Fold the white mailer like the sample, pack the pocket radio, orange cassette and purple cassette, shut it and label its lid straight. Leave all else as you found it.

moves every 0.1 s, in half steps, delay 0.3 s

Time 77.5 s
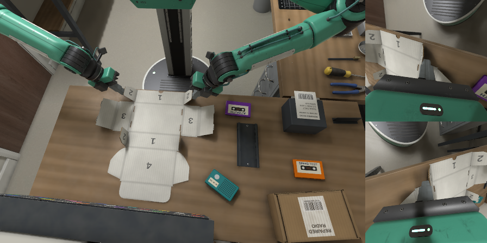C567 R431676361544590496589456491000e328594402 L498675355456590505589544491000e610606378

R542510497502500518500 L458510507498500480500
R540518497502500518500e562494435 L462518505498500480500
R534524497500500518500 L466524505498500482500
R528534497500500518500 L472534507498500484500e439508463
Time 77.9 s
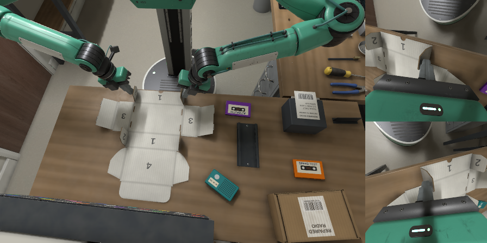C567 R440677360532595497594468491000e339593389 L489676356468595503594532490000e597606367

R522540499502500514500 L478540505498500486500
R512528502500500508500 L488528504
R502504502 L498504502500500498500
R484470504500500502500 L514470502
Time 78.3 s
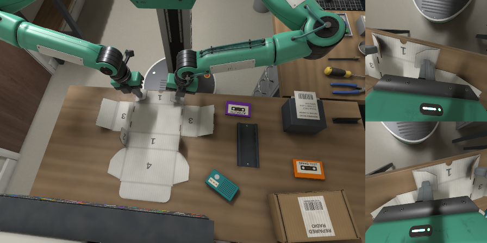C567 R446684360520598498598480491000e351593378 L483683356480598502597520490000e584608359

R468440507500500504500 L530440499500500496500
R458418509498500508500 L542418497498500490500
R456416509494500514540 L544414495498504486540e522436505
R468440509482502516500 L534436489494516488540
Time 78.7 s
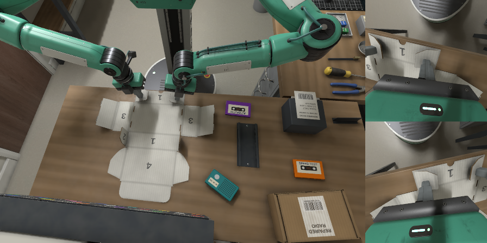C567 R444679360517598498598483490000e349590379 L485678356482598502598518490000e586605359

R486470506470502515500 L518462486492528490540
R496492506466502513500e520484488 L508482484492534492526
R500500504464502511500e524490481 L502490482490536494500
R502502506462502509500 L500494482490536494500
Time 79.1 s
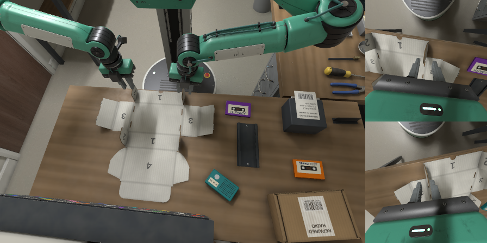C567 R437666361507599485599491491040e346581383 L492665354491600499597509478050e589595360

R504502508462502509500 L498496484490536496500
R504502508462502509500 L496498486492536496500
R506502506462502507500 L498498484492536496500
R504502506462502507500 L498498484490536498500
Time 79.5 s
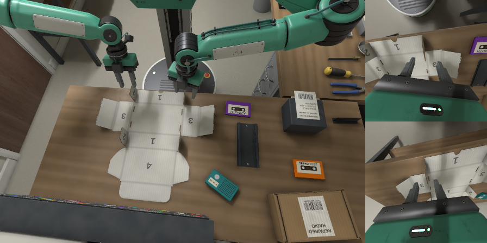C567 R437667362500591459600496491040e351581379 L492663350493600494588503453058e588593359

R504500506464502507500 L496496484490536498500
R504498508470502507500 L498496484490536496500
R504498506478502505500 L498496484490534496500
R502500504488500502500 L496498484490534498500e496488498
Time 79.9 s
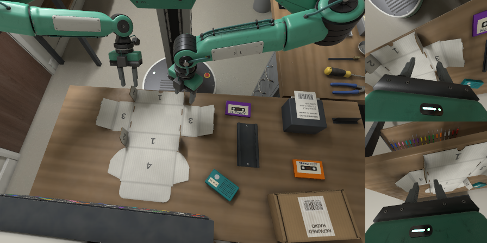C567 R438667363495577436600499491040e360588372 L492663346493599489572498431058e587592359

L496498484492536498500e500490500
L496496486492536496500
L496498486490534496500
L494494484490536498500
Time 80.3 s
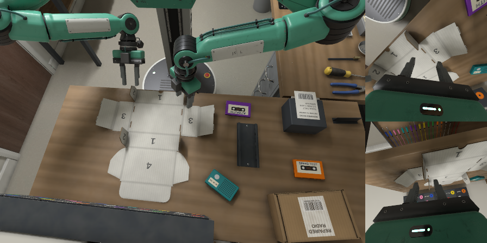C567 R439667364493570428600500490040e365591369 L491663342491598484551491415058e586590358

L496498486490536498500
L498496484490534496500
L496496484492534496500
L496498486492536496500
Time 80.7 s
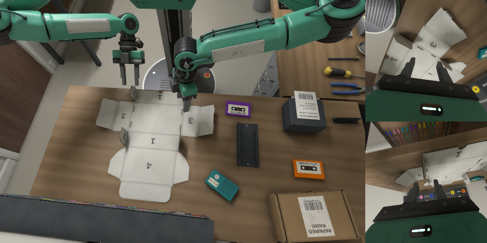C567 R439667364493570429600500490040e365591369 L490662338489597480527484405058e587589359

L496498486492534498500e504492502
L496498488492530498500
L496496490492524498500
hold
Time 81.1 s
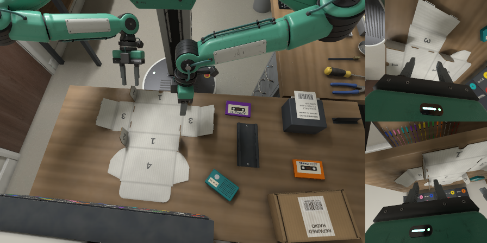C567 R439667364493570429600500490040e365591369 L489662335485596477501477403058e587588359

L500498500500504500500
hold
hold
R500524502
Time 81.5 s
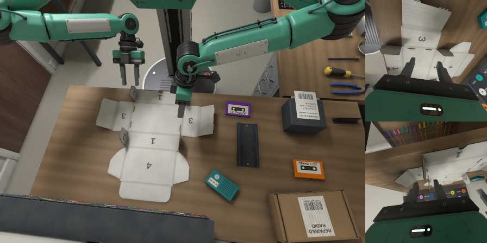C567 R439667364493570429600500490040e365591369 L489662333484596476490474404058e587588359

R500548502498502502500 L498498504498498500500
R500554504
R500542502
R500522502
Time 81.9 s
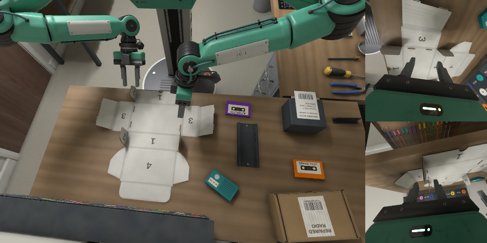C567 R439673364492569428599500490040e366595369 L489662333484596476491474404058e587588359

R500506504
hold
R500500502500500500460
hold
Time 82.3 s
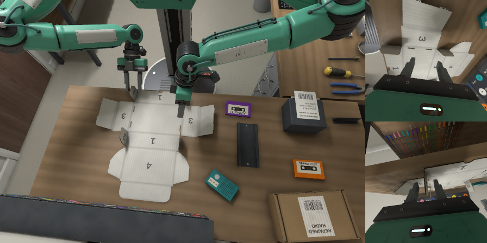C567 R439678364492569428599501489040e368600368 L489662333484596476491474404058e587588359

hold
hold
R498496500502500498500
R498494496516500498500
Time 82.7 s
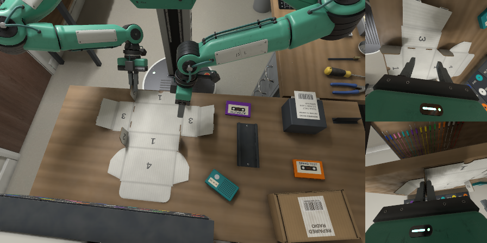C567 R439679364492569428599501489002e368600368 L489662333484596476491474404058e587588359

R498490494530500497500
R498488490536500497500
R498490490538500495500
R500490488538500495500
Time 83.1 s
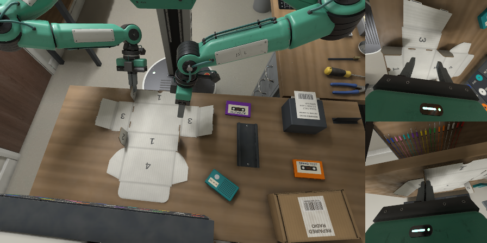C567 R439678363493577436599501490002e364595370 L489662333484596476491474404058e587588359

R500492488540500495500
R498494488540500495500
R498494488540500495500
R498496488538500497500
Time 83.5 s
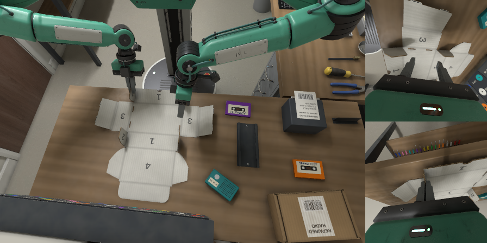C567 R438676360495591459600501490002e357586374 L489662334484596476491474404058e587588359

R498496488540502497500
R498498488540502495500
R498498486540500495500
R498500486538500497500
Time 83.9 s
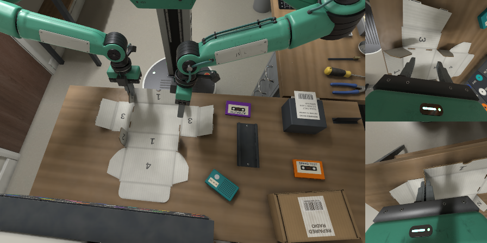C567 R438675357498599487600501490002e355582376 L489662334484596476491474404058e587588359

R500502488538500497500
R498504488538500497500e518522486
R498504488538500497500e522526483
R498506488538500497500e526532481
